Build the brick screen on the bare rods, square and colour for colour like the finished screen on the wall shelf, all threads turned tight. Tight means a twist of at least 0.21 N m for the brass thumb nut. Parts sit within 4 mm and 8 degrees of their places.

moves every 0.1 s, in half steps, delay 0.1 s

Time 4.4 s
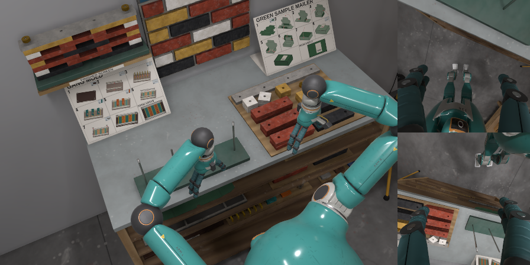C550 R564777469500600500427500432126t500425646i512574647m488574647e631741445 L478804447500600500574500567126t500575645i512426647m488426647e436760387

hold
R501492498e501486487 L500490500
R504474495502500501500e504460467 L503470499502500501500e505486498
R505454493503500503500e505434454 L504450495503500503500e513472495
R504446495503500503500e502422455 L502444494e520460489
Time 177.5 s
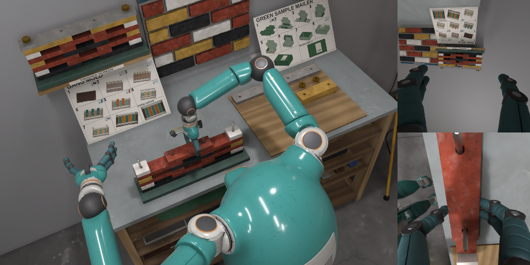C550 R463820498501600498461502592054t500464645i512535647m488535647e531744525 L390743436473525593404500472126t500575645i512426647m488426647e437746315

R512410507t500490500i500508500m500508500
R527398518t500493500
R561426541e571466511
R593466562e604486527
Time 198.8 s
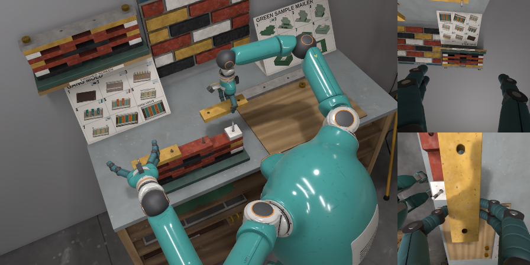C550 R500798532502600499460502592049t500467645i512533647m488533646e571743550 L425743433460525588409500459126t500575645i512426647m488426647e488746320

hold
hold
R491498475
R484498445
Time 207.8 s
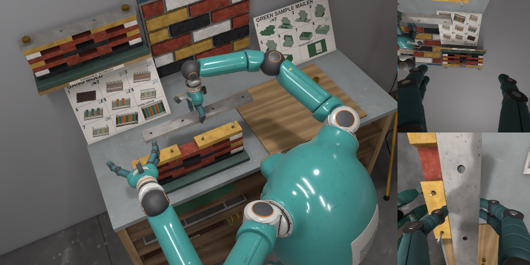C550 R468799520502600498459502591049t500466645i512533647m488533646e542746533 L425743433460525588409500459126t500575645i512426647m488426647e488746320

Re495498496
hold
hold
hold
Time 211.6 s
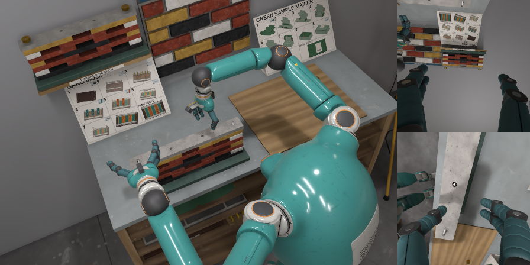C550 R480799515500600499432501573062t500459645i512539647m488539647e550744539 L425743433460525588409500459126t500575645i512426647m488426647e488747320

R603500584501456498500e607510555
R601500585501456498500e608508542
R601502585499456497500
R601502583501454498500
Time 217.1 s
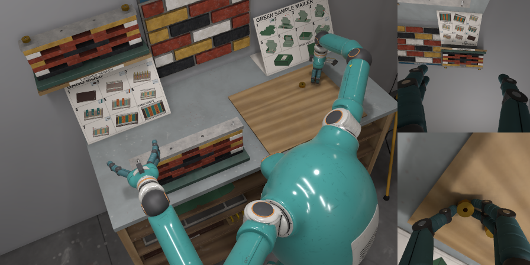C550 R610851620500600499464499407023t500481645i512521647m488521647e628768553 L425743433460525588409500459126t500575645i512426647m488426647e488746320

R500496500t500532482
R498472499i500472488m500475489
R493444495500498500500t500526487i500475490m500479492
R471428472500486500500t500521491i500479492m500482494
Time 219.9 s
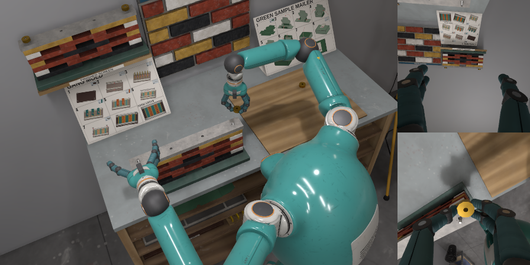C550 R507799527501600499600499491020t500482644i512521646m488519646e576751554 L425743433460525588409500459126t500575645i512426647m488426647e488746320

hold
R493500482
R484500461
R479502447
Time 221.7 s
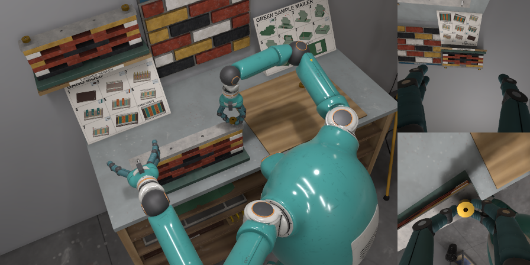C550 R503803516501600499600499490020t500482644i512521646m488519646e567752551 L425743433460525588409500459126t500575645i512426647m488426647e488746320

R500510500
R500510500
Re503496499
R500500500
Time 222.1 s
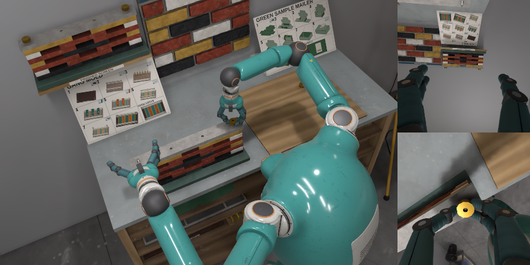C550 R503804516501600499600499490020t500482645i512520646m488519645e567753552 L425743433460525588409500459126t500575645i512426647m488426647e488746320

hold
hold
hold
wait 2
R499500502500546500500
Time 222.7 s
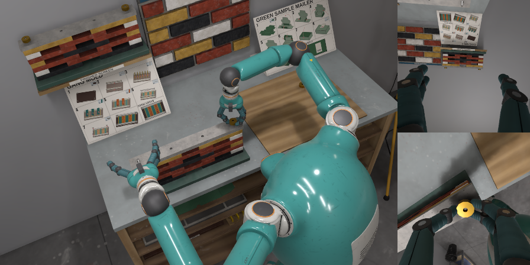C550 R503804516501600499600499490020t500482645i512520646m488519646e567752551 L425743433460525588409500459126t500575645i512426647m488426647e488746320

R500500504500594500500
R500500504500614500500
R500500504499612502500
R502500505499614502500e507484499
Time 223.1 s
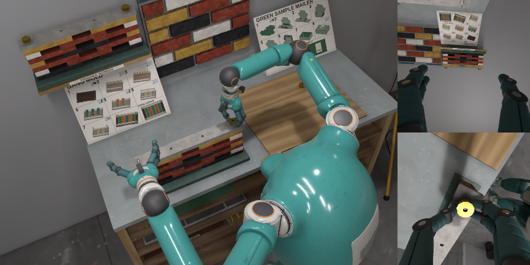C550 R503804516502600499574498432020t500482645i512520646m488519646e568751551 L425743433460525588409500459126t500575645i512426647m488426647e488746320

R503500503500614500500
R503500503500614500500
R503500503502614501500e507480494
R504500502500612500500
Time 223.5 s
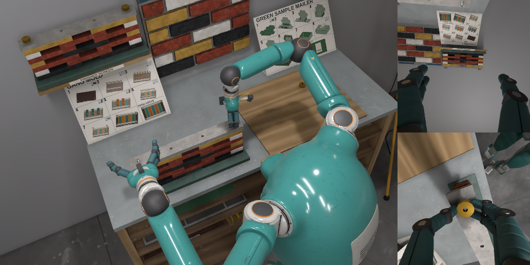C550 R503804517501600498499498400020t500482645i512520646m488519646e569748551 L425743433460525588409500459126t500575645i512426647m488426647e488747320

R504500502500614500500e507480494 L500500500
R504500502500614500500
R504500502500614500500e506476492
R503500499500614500500
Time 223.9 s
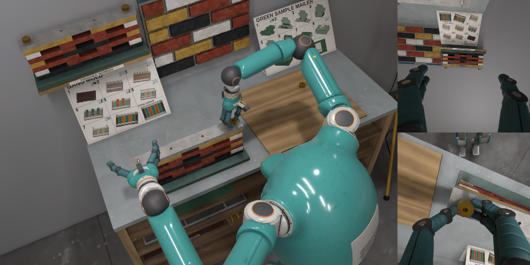C550 R504804517501600499425500434020t500482645i512520646m488519646e571744550 L425743433460525588409500459126t500575645i512426647m488426647e488746320

R503500499500612500500
R503500499500612500500
R501500498500614500500e502476490
R501500498500614500500
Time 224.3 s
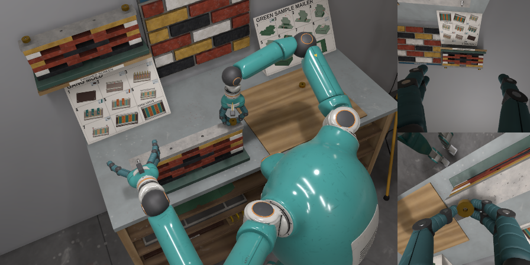C550 R504804516501600499401501511020t500482645i512520646m488518646e572740548 L425743433460525588409500459126t500575645i512426647m488426647e488746320

R500500500500612500500
R500500500500614500500e501478487
R498500499500614500500
R498500499500614500500
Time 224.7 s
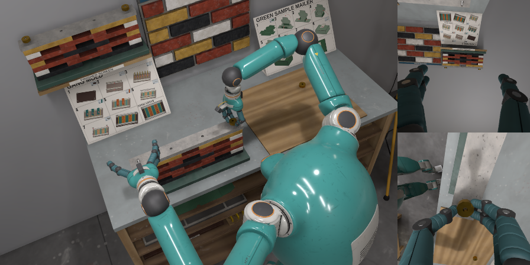C550 R504804515501600499442501581020t500482645i512520646m488518646e572735546 L425742433460524588409500459126t500575645i512426647m488426647e488747320

R497500501500614500500e497476486
R497500501500612500500
R497500501500614500500
R497500503499614502500e497476481
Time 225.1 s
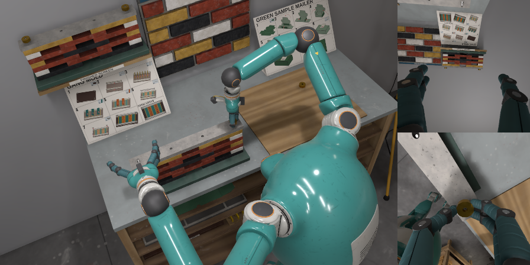C550 R504804515501600499521500598020t500482645i512520646m488518645e571731543 L425743433460525588409500459126t500575645i512426647m488426647e488747320

R497500503499606502500
R498500504500566500500
R498500504
R498500504500504500500
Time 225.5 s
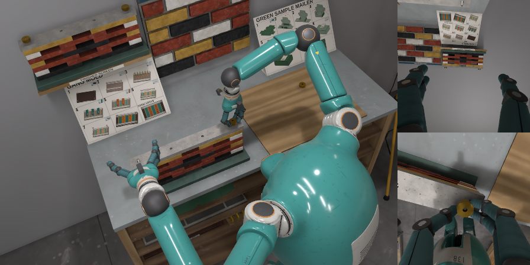C550 R503804515501600499573500568020t500482645i512520646m488518645e571727540 L425743433460525588409500459126t500575645i512426647m488426647e488746320

hold
hold
R500500500500500500500
hold
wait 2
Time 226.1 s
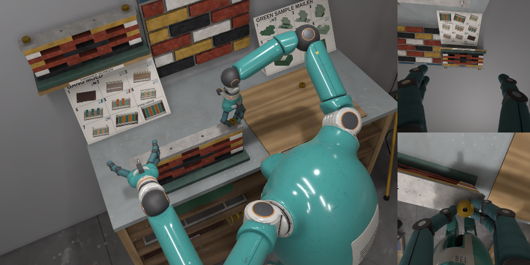C550 R503804515501600499574500567020t500482645i512520646m488518645e571726540 L425743433460525588409500459126t500575645i512426647m488426647e488746320

R499500502500498500500t500527487i500476490m500480492
R498500504500494500500t500512496i500489497m500491497
R500498504500482500500t500499500i500501500m500501500
R500498504500464500500t500498500i500502500m500502500
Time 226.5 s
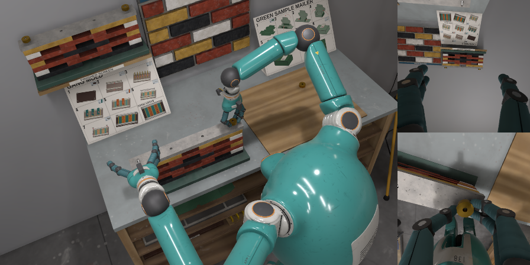C550 R503804515501600499572500570022t500481645i512520646m488518646e571727540 L425743433460525588409500459126t500575645i512426647m488426647e488746320

R500500504500430500500t500498500i500503500m500503500
R500500504500400500500t500498499i500504500m500504500e501520513
R501498503500386500500t500496499m500505500
R502496501500382500500t500496499
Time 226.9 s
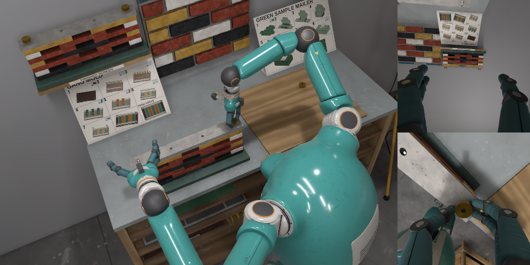C550 R503804516501600499522501597030t500476645i512524646m488522646e571730542 L425743433460525588409500459126t500575645i512426647m488426647e488746320

R502500501501382498500t500496500m500503501e498524514
R500500500500382500500t500498500
R499502497500382500500t500500501e498520510
R500500500500382500500
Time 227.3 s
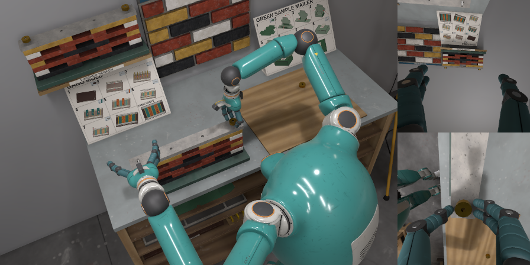C550 R504804516501600499440502580036t500472645i512525646m488526647e571735546 L425743433460525588409500459126t500575645i512426647m488426647e488746320

R500500500500382500500
R500502500501382498500e496520509
R500500500500382500500
R501500498500380500500
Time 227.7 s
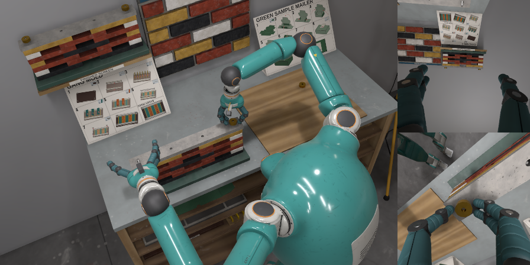C550 R504804516501600499400501505035t500473646i512525646m488526647e571740548 L425743433460525588409500459126t500575645i512426647m488426647e488746320

R500500500500382500500e497518507
R500500500502382501500
R498500499500382500500
R500500500501380498500e496516505
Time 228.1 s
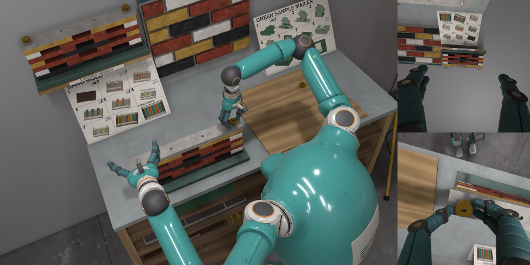C550 R504803516501600499432500427035t500473646i512525646m488526647e570744549 L425743433460525588409500459126t500575645i512426647m488426647e488746320

R500500500500382500500
R501500498500382500500
R501502498500382500500e494516504
R500502500500380500500
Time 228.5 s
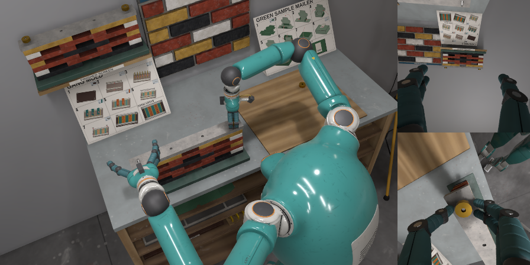C550 R504804516501600498513498401035t500473646i512525646m488526647e569748551 L425743433460525588409500459126t500575645i512426647m488426647e488746320

R498500499502382501500
R500500500502382501500e495516502
R500500500500382500500
R500500500500382500500
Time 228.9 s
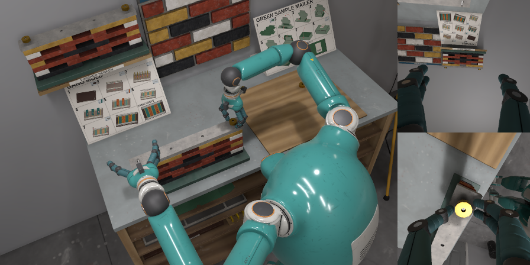C550 R504803516501600499584499446035t500473646i512525646m488526647e568752552 L425743433460525588409500459126t500575645i512426647m488426647e488746320

R500502500501382498500e495514502
R500500500500390500500
R500498500500430500500
hold
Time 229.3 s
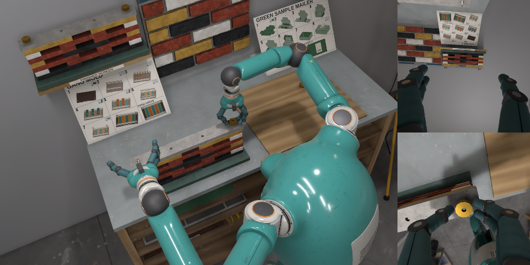C550 R504803516501600499597499524035t500473646i512525646m488526647e568755552 L425743433460525588409500459126t500575645i512426647m488426647e488746320

hold
hold
R498500499t500506500i500495500m500495500
R498500499500502500500
R498500499500504500500t500506500m500495500
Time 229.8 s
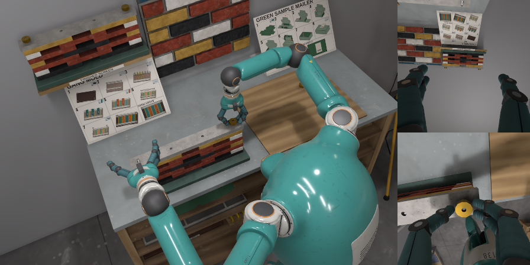C550 R504803516501600499596499528031t500476646i512523646m488524647e567756552 L425743433460525588409500459126t500575645i512426647m488426647e488746320

R500500500500504500500t500506500i500495500m500494500
R500500500500506500500t500501500i500500501m500495500
R500500500500510500500i500501500m500494500
R500502500500516500500t500509497i500494498m500495498
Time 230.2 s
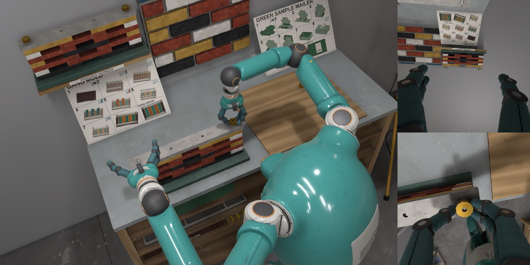C550 R503803516501600499597499524025t500479646i512522647m488519647e567755552 L425743433460525588409500459126t500575645i512426647m488426647e488746320

R500502500500528500500t500522491i500484494m500486494
R500500500500564500500t500524490i500482494m500485494e504488500
R502500501500598500500t500524489i500481493m500484493
R502500501500614500500t500525488i500480492m500483493
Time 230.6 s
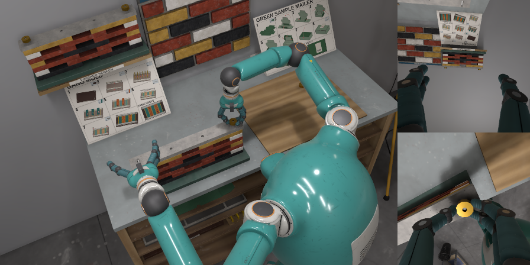C550 R503804516501600499599499489021t500481646i512520646m488518646e567754552 L425743433460525588409500459126t500575645i512426647m488426647e488746320

R502500501500618500500t500526487i500479492m500482492e506480496
R502498501500618500500t500529485i500477491m500480492
R503498499500618500500t500532482i500474489m500477490
R503500499500618500500t500533481i500473488m500476489e506480496
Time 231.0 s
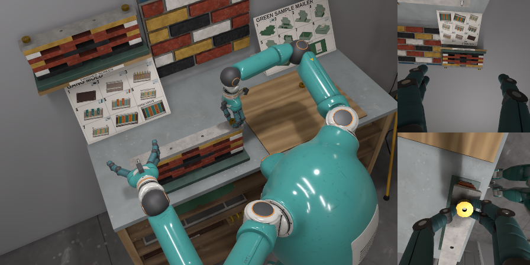C550 R503804516501600499556499417020t500481645i512520646m488517646e568751551 L425743433460525588409500459126t500575645i512426647m488426647e488746320

R503498499500618500500
R502498496500618500500
R502498496499616502500e505480493
R502498496499618502500
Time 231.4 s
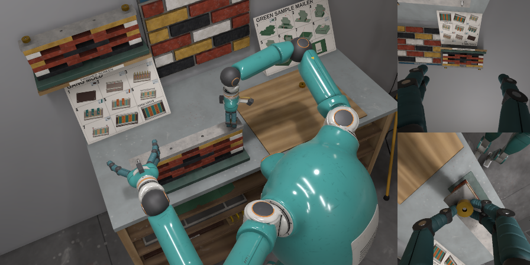C550 R503804516501600499473500404020t500481645i512520646m488517646e569747550 L425743433460525588409500459126t500575645i512426647m488426647e488746320

R500498496499618502500
R500498496498616499500e503478493
R499498497497618501500
R497498497499620502500
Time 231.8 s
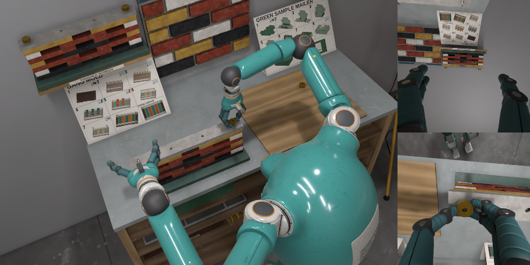C550 R504804516502600499409501458020t500482645i512520646m488517646e570743549 L425743433460525588409500459126t500575645i512426647m488426647e488746320

R497498497500618500500e500476489
R496498498500618500500
R496498498500618500500
R496498500499618502500e503476488
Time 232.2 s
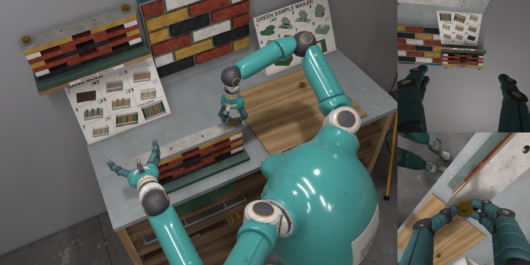C550 R504804516502600499410502543020t500482645i512520646m488517646e571739547 L425743433460525588409500459126t500575645i512426647m488426647e488746320

R496498500501618503500
R495498502502618501500
R495498502500618500500e499478487
R495498502499620502500
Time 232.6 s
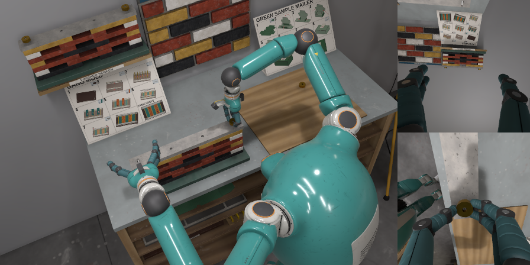C550 R504804515502600499474501597020t500481645i512520646m488517646e571734545 L425743433460525588409500459126t500575645i512426647m488426647e488746320

R496498505499618502500
R496498505499618502500e501474483
R498498506500610500500
R498498506502572501500
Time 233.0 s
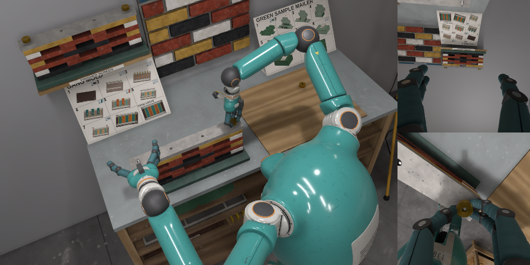C550 R504804515501600498556501583020t500481645i512520646m488517646e571729542 L425743433460525588409500459126t500575645i512426647m488426647e488746320

hold
hold
R499498506500500500500
R499500502
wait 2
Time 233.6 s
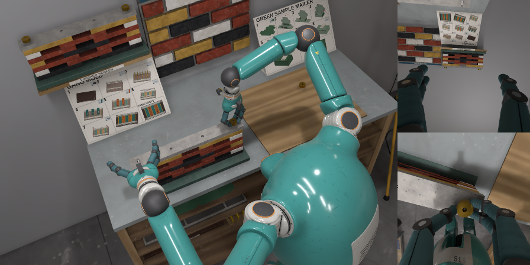C550 R504804515501600499573500568020t500482645i512520646m488517646e571727541 L425743433460525588409500459126t500575645i512426647m488426647e488746320

hold
R500500500500500500500
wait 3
Rt500531483i500474489m500477490
R500498504500498500500t500516494i500487496m500489496
R499498506500494500500t500499500i500500501m500500501
R499498506500484500500t500499500i500502500m500502500
